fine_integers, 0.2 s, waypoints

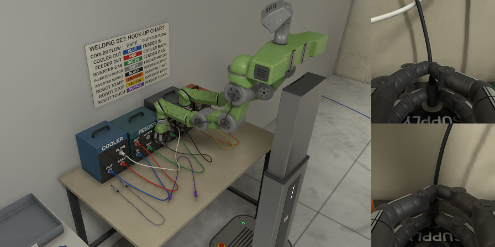R 583 13 71, 4 0 -100, -4 100 0, 0, tips 20 1 144, 18 10 147, -18 10 145, -18 -10 144. L 577 204 66, 1 0 -100, 2 100 0, 0, tips 19 0 145, 18 -9 148, -18 -13 147, -18 12 146. Base. Camera -609 1321 1227, 57 -63 -53, -74 -67 1
58331,1283,7131,-685,30974,58,0,1981,90,14391,1842,953,14739,-1842,999,14487,-1842,-1017,14448,57691,20410,6591,285,31328,-2,0,1854,2,14492,1842,-889,14786,-1842,-1283,14667,-1842,1215,14599,0,0,0

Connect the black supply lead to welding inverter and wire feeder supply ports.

59021,1293,7005,-739,30932,57,0,1821,2479,12740,1842,-3104,11821,-1842,-2408,12286,-1842,2292,12348,57845,20379,6535,213,31387,-8,12,1823,-2562,12724,1842,3260,11709,-1842,2729,11994,-1842,-2613,12048,9,-1,0
